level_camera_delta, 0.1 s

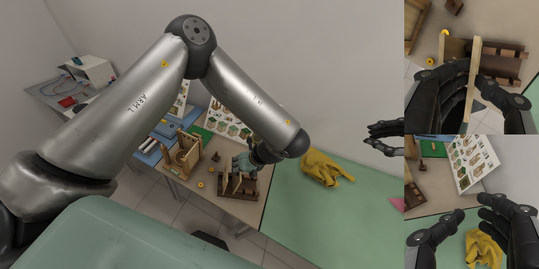R 525 319 272, -41 58 70, 66 -35 67, 17, tips 0 -18 145, 23 16 146, 0 16 146, -23 16 146. L 160 538 281, -14 96 25, 98 17 -8, 2, tips 0 11 144, 23 -8 146, 0 -9 146, -23 -9 146. Base. Head 20 48. Camera 729, 0 75 66, 100 0 0

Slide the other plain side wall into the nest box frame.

R500500500500500500501t500500500i500500500m500500500r500500500 L499458499500500500498t500477488i500511495m500510495r500511495 B500500500
